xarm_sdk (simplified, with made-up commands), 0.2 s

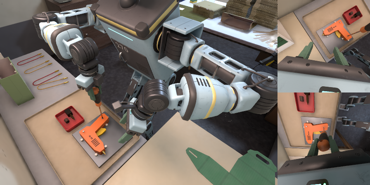R 396 101 221, 0 1 -100, -96 -29 0, 32. L 426 304 206, 36 -34 -87, -70 -72 -1, 68. Base. Camera 606 555 712, -50 -49 -71, -70 71 1
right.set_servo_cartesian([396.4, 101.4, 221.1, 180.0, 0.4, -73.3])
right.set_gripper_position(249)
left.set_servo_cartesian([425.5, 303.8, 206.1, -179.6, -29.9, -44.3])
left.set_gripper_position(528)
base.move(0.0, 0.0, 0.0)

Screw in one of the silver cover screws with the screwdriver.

right.set_servo_cartesian([395.8, 100.8, 219.1, 179.6, 0.1, -102.3])
right.set_gripper_position(6)
base.move(-0.1, -0.1, 0.0)
